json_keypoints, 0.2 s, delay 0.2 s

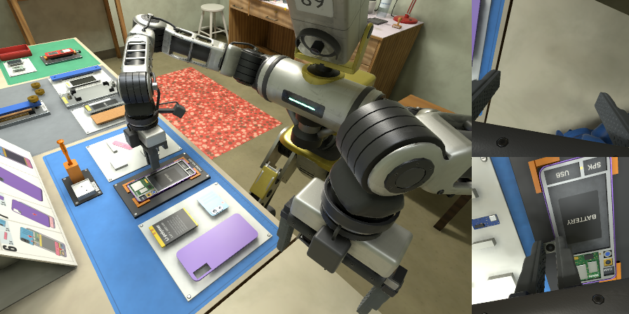R 415 -219 39, -1 0 -100, 12 99 0, 13. L 450 250 177, 0 0 -100, 0 100 0, 110. Base. Camera 661 275 523, -56 -49 -66, -68 73 4
{"right": {"points": [416.5, -218.8, 159.3, 413.4, -235.4, 39.3, 417.5, -202.4, 39.2]}, "left": {"points": [450.2, 250.1, 297.1, 450.0, 315.1, 177.1, 450.2, 185.1, 177.0]}, "base": [0.0, 0.0, 0.000]}

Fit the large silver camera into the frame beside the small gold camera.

{"right": {"points": [476.7, -169.9, 155.4, 474.8, -184.3, 35.4, 478.4, -154.9, 35.4]}, "left": {"points": [450.2, 250.2, 296.9, 450.0, 315.2, 176.9, 450.2, 185.2, 176.9]}, "base": [0.0, 0.1, 0.000]}
